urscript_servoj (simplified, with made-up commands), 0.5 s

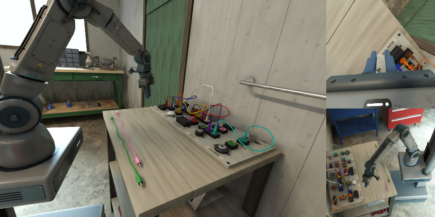R joints -21 22 16 100 -2 41 66, 513 327 114, 20 24 -95, 46 83 31, 18. Torso joints 387. Base. Camera 386 -521 318, 24 92 -31, 97 -23 7
servoj([-0.3658, 0.3859, 0.2829, 1.7483, -0.0356, 0.7157, 1.1468])
rq_move(214)
set_torso([0.387])
set_base([0.000, 0.000, 0.0000])

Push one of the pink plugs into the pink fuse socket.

servoj([-0.1971, 0.3305, 0.3894, 1.8988, 0.3378, 0.7275, 1.1013])
set_base([0.000, 0.000, 0.0003])
